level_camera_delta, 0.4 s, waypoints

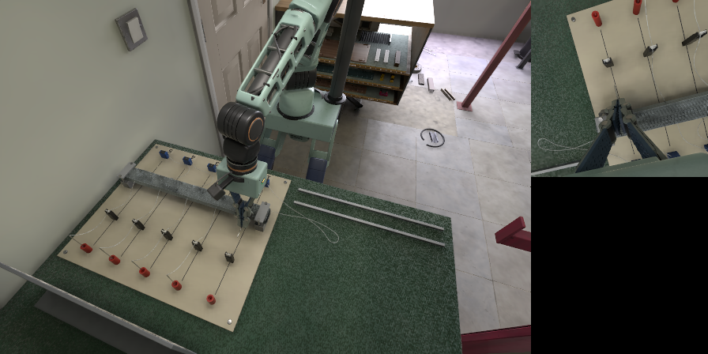R -70 588 330, -6 98 -16, -94 0 35, 0. Base. Camera 644, -2 78 62, 100 2 0

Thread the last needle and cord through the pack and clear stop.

R490498471491500504499 B500500500
